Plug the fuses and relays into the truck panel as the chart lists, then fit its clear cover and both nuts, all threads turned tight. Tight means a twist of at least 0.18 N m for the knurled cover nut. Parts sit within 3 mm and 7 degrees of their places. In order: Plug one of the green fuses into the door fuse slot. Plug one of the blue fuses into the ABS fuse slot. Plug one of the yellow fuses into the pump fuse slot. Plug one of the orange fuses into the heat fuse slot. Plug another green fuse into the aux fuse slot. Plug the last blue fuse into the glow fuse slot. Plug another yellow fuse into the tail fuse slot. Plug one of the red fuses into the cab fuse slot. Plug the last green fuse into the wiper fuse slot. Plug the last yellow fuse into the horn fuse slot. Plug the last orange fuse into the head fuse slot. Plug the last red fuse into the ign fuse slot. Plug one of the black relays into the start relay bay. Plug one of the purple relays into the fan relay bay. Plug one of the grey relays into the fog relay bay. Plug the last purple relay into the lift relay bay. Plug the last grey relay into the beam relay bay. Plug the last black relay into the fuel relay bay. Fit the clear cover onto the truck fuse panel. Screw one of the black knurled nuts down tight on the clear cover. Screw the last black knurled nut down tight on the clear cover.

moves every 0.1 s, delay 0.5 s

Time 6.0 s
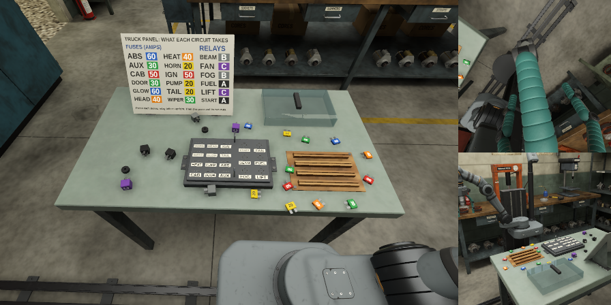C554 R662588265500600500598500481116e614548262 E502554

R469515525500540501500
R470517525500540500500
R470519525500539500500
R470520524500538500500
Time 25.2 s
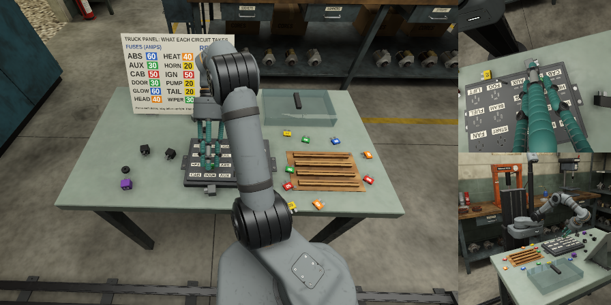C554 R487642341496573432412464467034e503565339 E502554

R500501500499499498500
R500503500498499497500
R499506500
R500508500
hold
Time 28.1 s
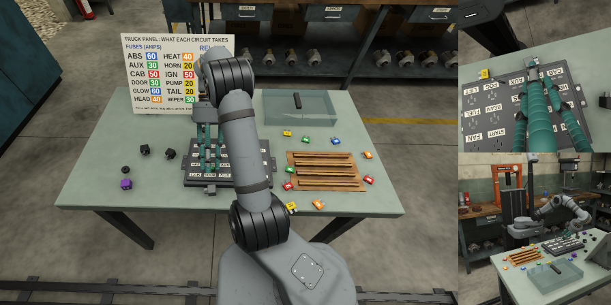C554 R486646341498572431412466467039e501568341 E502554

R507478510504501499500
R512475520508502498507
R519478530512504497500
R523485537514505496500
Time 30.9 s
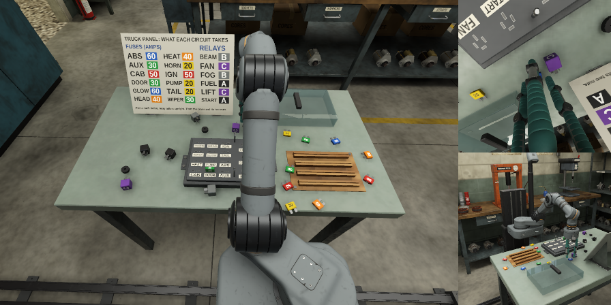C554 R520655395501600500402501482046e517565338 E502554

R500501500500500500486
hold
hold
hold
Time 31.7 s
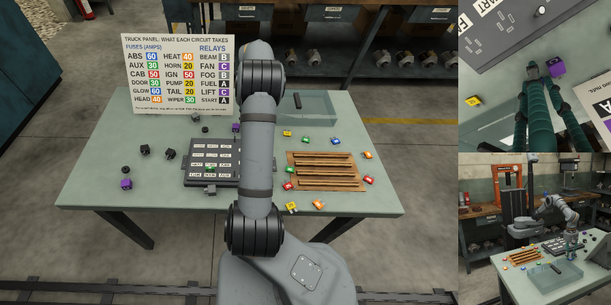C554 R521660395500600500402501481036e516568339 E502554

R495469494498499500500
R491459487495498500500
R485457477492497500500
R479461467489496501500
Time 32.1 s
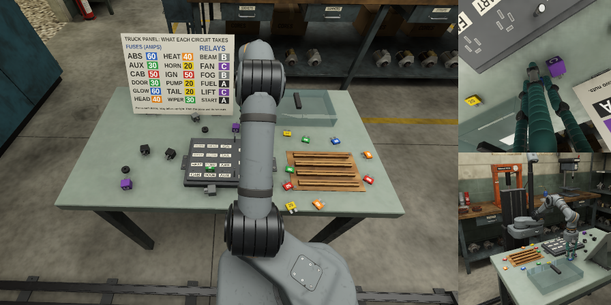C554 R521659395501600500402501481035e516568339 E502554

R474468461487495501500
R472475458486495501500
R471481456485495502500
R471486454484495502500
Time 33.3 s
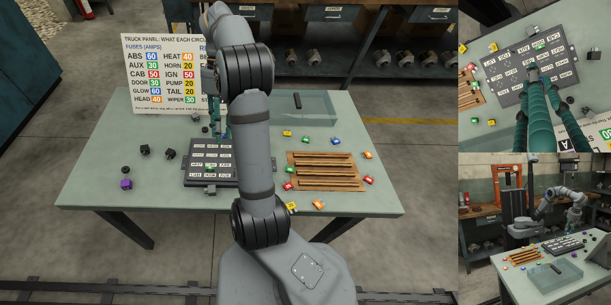C554 R494629356499591459406485469035e508556329 E502554

R479531468490497503500
R486533478493499502500
R494528490497500501500
R498518497499500501500
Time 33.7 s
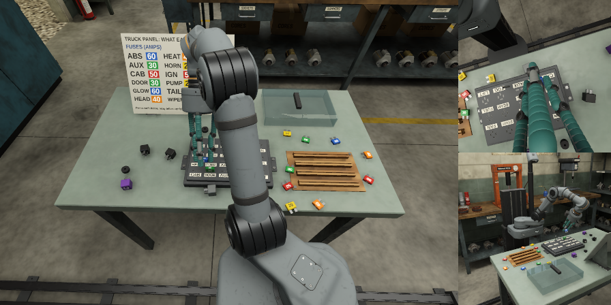C554 R481632336498580440410473466035e501557327 E502554

R500509500
hold
R500500500
R500499500501500500500
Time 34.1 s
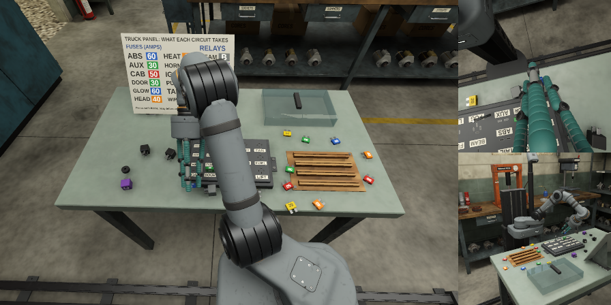C554 R473646324498571429412465467035e493563328 E502554

hold
R500500501
R499502503
R499503506500501500500
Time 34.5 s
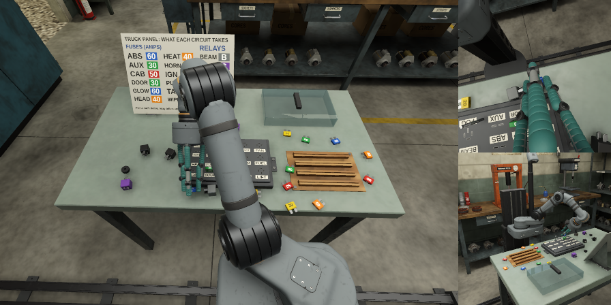C554 R473649324498570429412464467035e492565330 E502554

R500500509
R500497511
R500496512
R501496514
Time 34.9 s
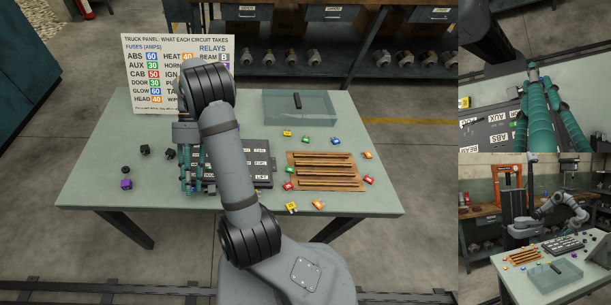C554 R473649324498571430412465467035e492565329 E502554

R501498512
R501500508
R500500505
R500499503501500500490
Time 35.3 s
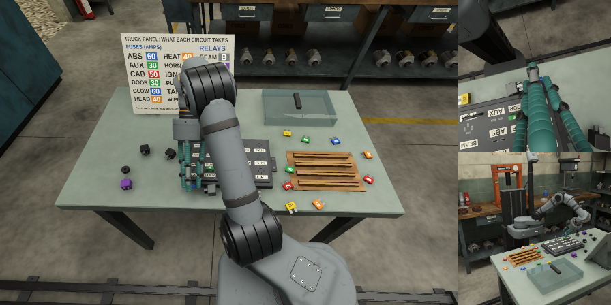C554 R472649327497570429412465468035e492566332 E502554

R500495502501500500490
R501490501501500500490
R504481502
R509474503
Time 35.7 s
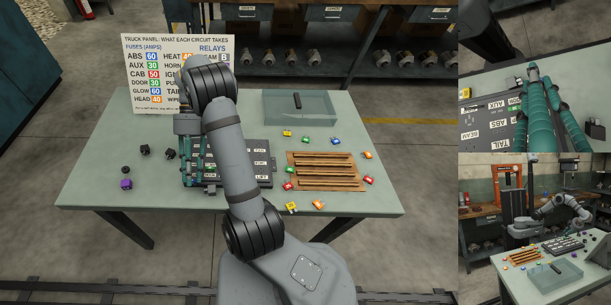C554 R473648331497570429412464468035e493568335 E502554

R518475511500500500500
R527480519
R532488525500500500500
R533495527
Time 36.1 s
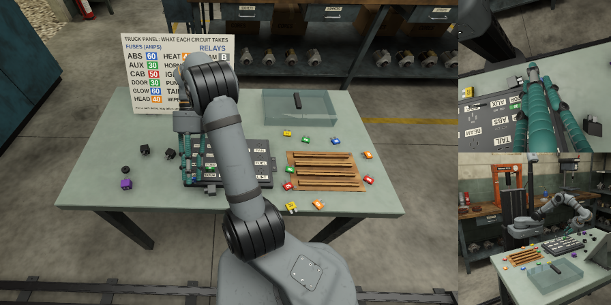C554 R473645331497571430412465468034e493567334 E502554

R533501527
R531507526
R525514521501500500500
R518518515
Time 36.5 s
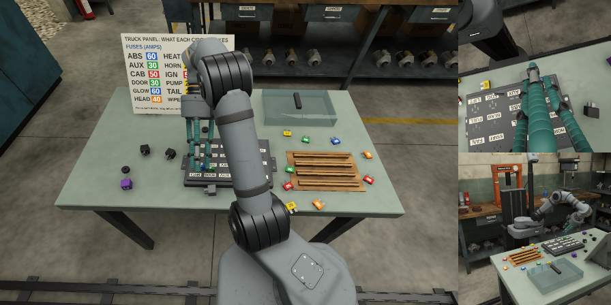C554 R482635337497572431412465467034e499562335 E502554

R509516507
R503512503
R500506501
hold
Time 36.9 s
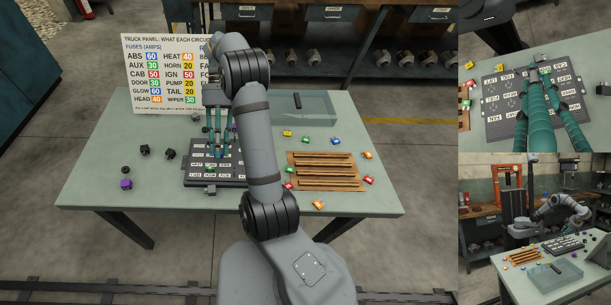C554 R495636348497572431412465467034e509566343 E502554

hold
R500501499500500499500
R500503498499499499500
R500505499
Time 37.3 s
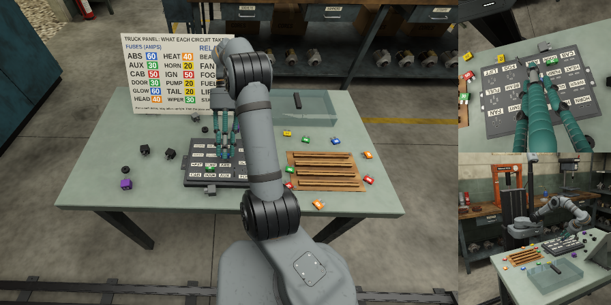C554 R499642351497572431412465467034e511569347 E502554

R500506500
R500505500
R500504500
hold
hold
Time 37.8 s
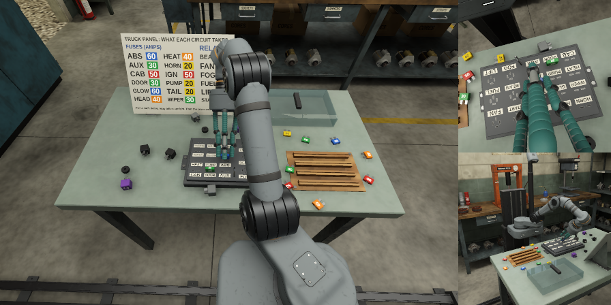C554 R499643351498572431412466466034e511570348 E502554

hold
R500505499
R500509499501500500500
R500510499
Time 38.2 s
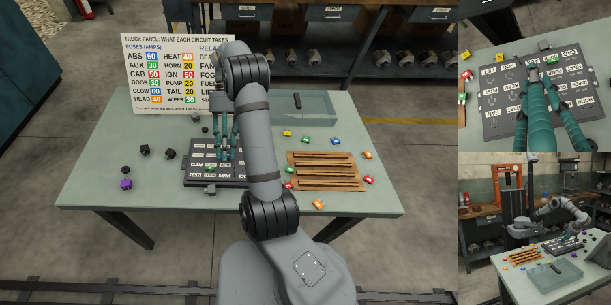C554 R499645351499572431412466466034e510571348 E502554

R500511499
R500509500500500500500
R500507500
R500503500
R500499500
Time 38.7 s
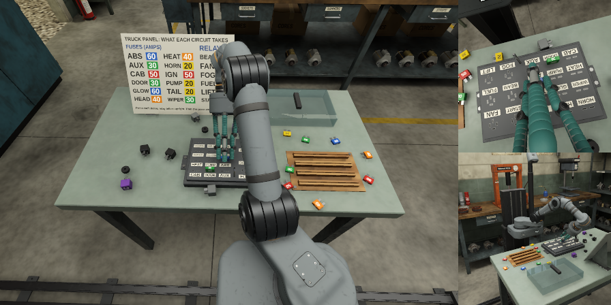C554 R499646351498573431412466467034e510571348 E502554

R500498499
hold
hold
R500498500499500500510
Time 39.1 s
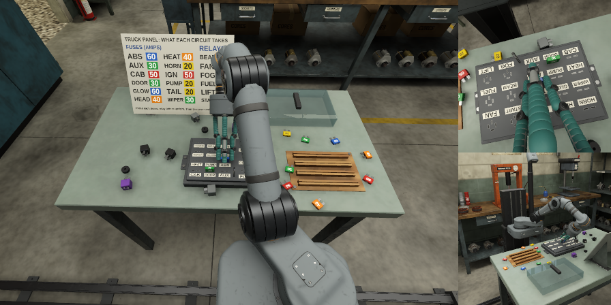C554 R499647351498573432412466467034e510571349 E502554

R500498500499500500505
hold
hold
R500501500
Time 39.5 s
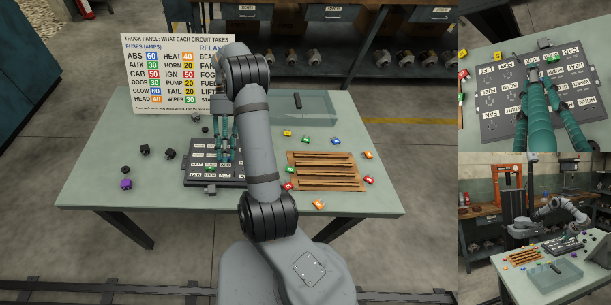C554 R499647351498573432412466466034e510570347 E502554

hold
hold
R500493500
R502486501501500499500
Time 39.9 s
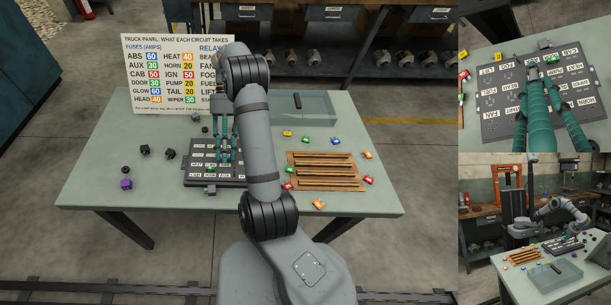C554 R499646351498573431412466467039e510571348 E502554

R512483507505501499500
R523483513508501499507
R535488519512501499500e517484488
R540493523514502498500e517486486
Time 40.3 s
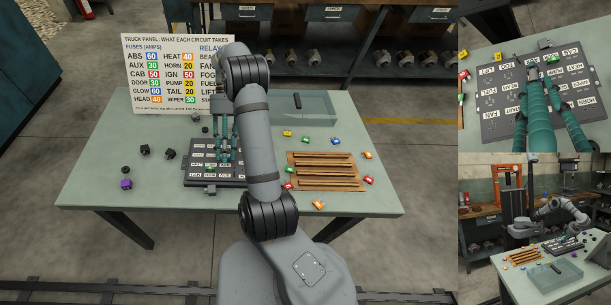C554 R499646351498573431412466467039e510571348 E502554

R543497524515502498500
R544500526516502498500
R545503526516502498500
R544504525516502498500
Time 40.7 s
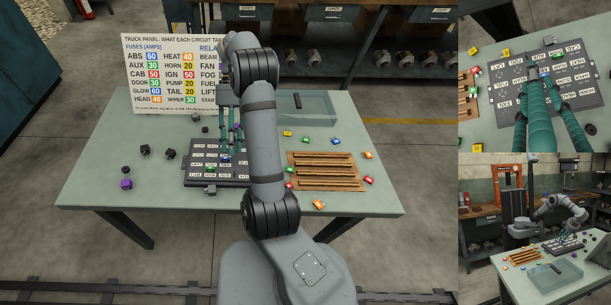C554 R506639355498579438411470465043e514566345 E502554

R544505524517502498500
R543507525517503498500
R543510525516503498500
R542514524516502499500
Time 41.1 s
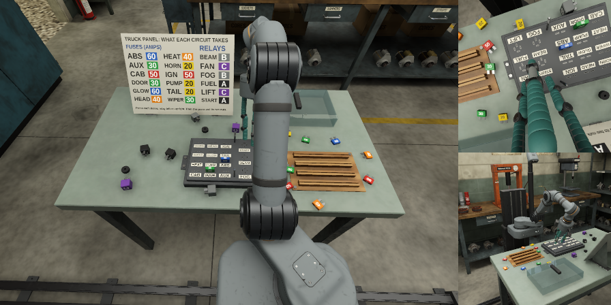C554 R524639365498591458409481462046e522560339 E502554

R536517521514502499500
R528518516511502499500
R517518510507501499500
R508515505504500499500
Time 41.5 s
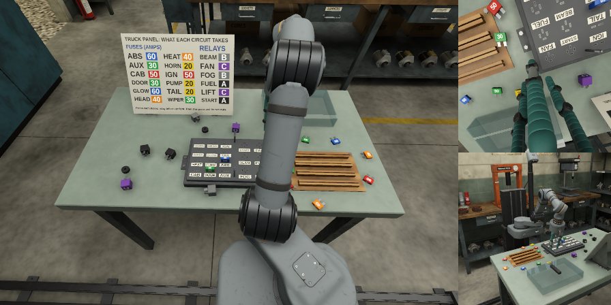C554 R544641376499598481407492463046e530557335 E502554

R502508502
R500502501501500500500
R499500500
hold
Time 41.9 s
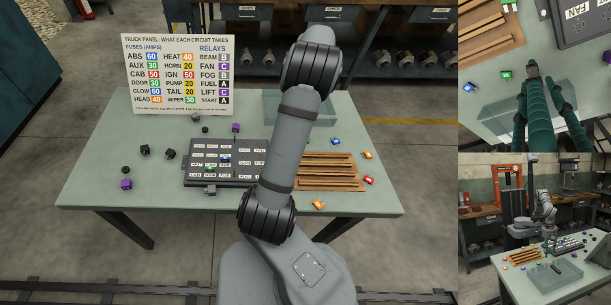C554 R558649384500600498406499465046e537557333 E502554

R499501500
R499505500
R499511500500499500500
R500516499
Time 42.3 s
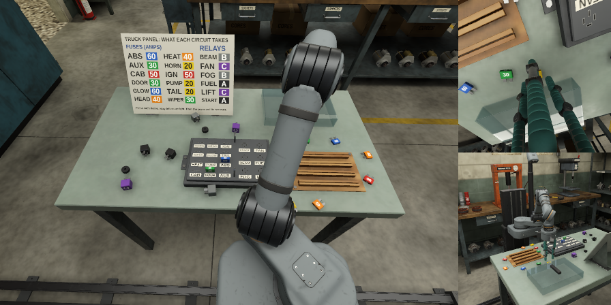C554 R559651384500600501406501465046e538558333 E502554

R500517500
R500514500
R499509500
R500504500
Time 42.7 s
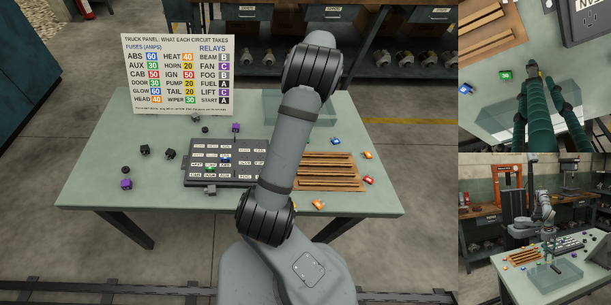C554 R559653384500600501406501465046e537558333 E502554

hold
R500501500500500500486
hold
hold
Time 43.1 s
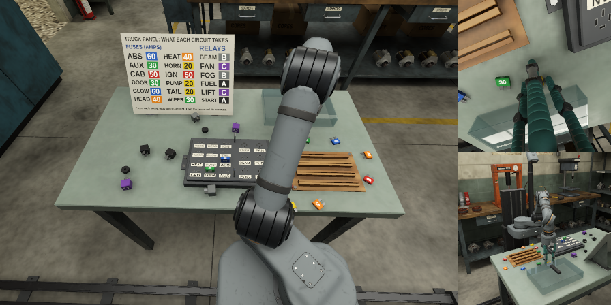C554 R559659384500600500407501464046e538560335 E502554

hold
R500501501
hold
hold
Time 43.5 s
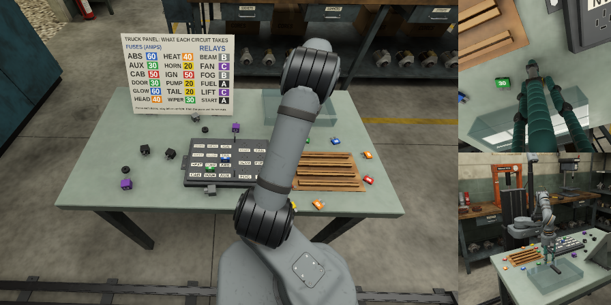C554 R559660384500600500407500464043e538561335 E502554

R500493501
R498484499
R489472492497499500500
R478464483494499500500
R467466476491499500500
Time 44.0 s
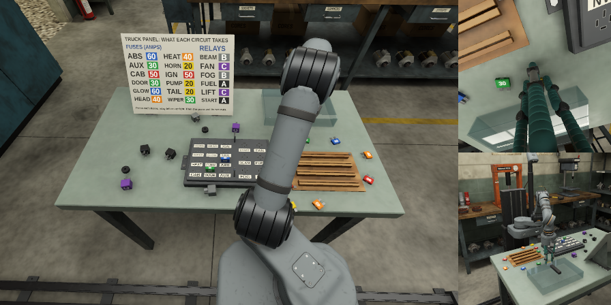C554 R559660384500600500407500464035e538561335 E502554

R459472470488498500500
R455478467487498500500
R454483465486498501500
R453487463486498501500
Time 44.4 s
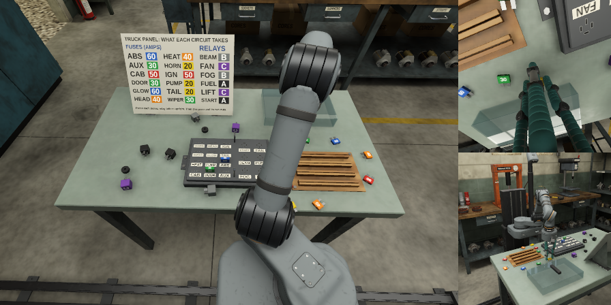C554 R555651382500600498407500463035e536558333 E502554

R452491464486498501500
R451494464485498501500
R451496463485498502500
R452498463486499502500
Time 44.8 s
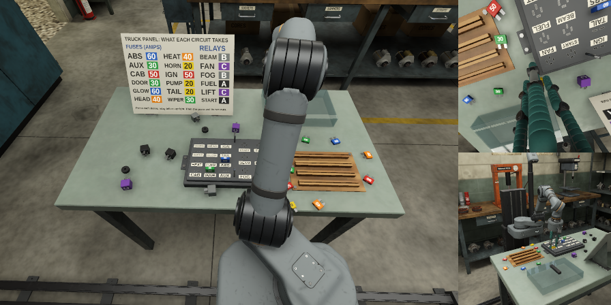C554 R538639369501598483408494462035e527553327 E502554

R452500463486499502500
R452503463486498502500
R453506464486498502500
R453510465486499502500
